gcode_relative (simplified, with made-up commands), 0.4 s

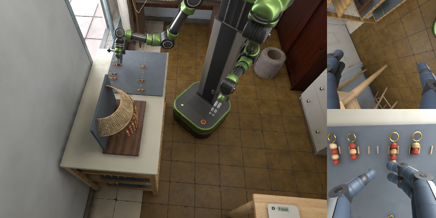R 508 -520 61, 14 -5 -99, -71 -70 -7, 18, tips 0 -18 145, 12 17 147, -12 17 147. L 300 252 22, 52 7 -85, -84 -11 -53, 126, tips 0 75 145, 12 -74 147, -12 -74 146. Base. Camera 1095 526 1340, -36 -35 -86, -70 71 0

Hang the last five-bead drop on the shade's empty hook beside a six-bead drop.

T1 G91 G1 X-6.5 Y-16.1 Z-5.4 A2.2 B5.3 C-2.9 S18.1
